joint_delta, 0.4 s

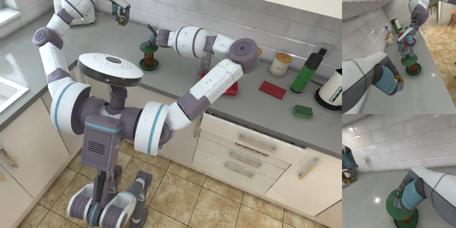R joints -14 142 62 122 -118 43 -49, 722 52 1094, 15 66 -73, 98 -22 1, 10, tips 21 36 153, 24 78 155, 8 54 92. L joints 131 47 -64 78 117 -95 -33, 766 242 1164, -11 -3 -99, -22 98 0, 2, tips 22 -43 153, 24 -75 155, 9 -56 78. Torso joints 298. Camera -503 -380 1958, 63 13 -76, 27 -96 6

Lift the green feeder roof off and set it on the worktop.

R506500500499510499494490t502522493i504478493m500499493 L500500500500500500500498t502483495i503518494
